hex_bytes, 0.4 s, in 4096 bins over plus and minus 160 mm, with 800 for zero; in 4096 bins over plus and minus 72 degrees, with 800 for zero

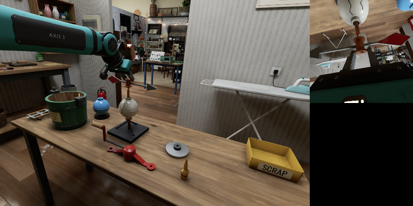R -124 159 737, 30 69 66, -91 0 41, 35. Camera 471, 2 36 93, 100 -5 0

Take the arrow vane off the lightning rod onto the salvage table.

72B5629F78137FE80CC56
